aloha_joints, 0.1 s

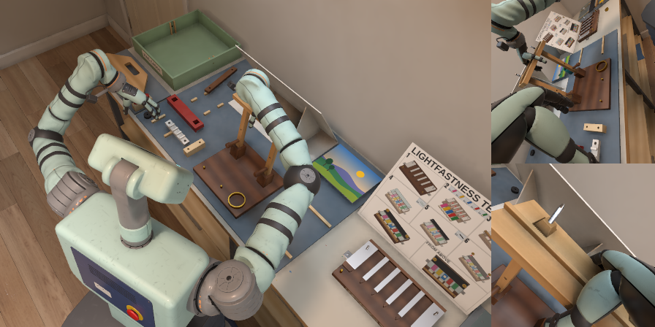R joints 102 26 -57 68 107 -124 121, 597 4 245, -19 11 -98, 92 -32 -22, 56, tips 14 -1 104, 17 67 105, 4 69 105. L joints 36 69 16 115 147 -124 21, 409 322 263, 5 3 -100, -42 91 1, 81, tips 12 9 104, 18 -88 105, 4 -88 105. Torso joints 203. Base. Camera -150 -394 1192, 50 30 -81, 53 -85 1
[0.621, 1.212, 0.284, 2.014, 2.568, -2.168, 0.367, 1.00, 0.012, 0.009, 0.104, 0.018, -0.088, 0.105, 0.004, -0.088, 0.105, 1.776, 0.451, -1.001, 1.190, 1.859, -2.169, 2.116, 0.70, 0.014, -0.001, 0.104, 0.017, 0.067, 0.105, 0.004, 0.069, 0.105, 0.203, 0.000, 0.000, 0.000]

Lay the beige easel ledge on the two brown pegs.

[0.623, 1.212, 0.281, 2.012, 2.568, -2.168, 0.367, 1.00, 0.013, 0.009, 0.103, 0.018, -0.088, 0.105, 0.004, -0.088, 0.105, 1.771, 0.450, -1.003, 1.195, 1.848, -2.164, 2.115, 0.34, 0.015, 0.022, 0.104, 0.017, 0.055, 0.104, 0.004, 0.064, 0.104, 0.203, 0.000, 0.000, 0.000]
